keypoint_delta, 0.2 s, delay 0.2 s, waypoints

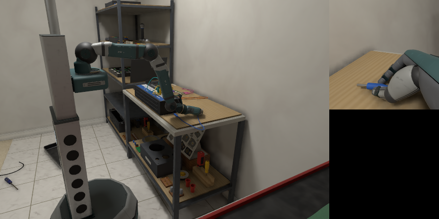R 246 536 1387, 52 46 72, 81 -2 -58, 3, tips 18 32 125, 16 55 125, 6 45 63. Base. Camera 1339, 0 35 94, 100 0 0

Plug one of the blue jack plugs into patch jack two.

R500502498504499498497500503t499515496i502487495m500500501 B500500499
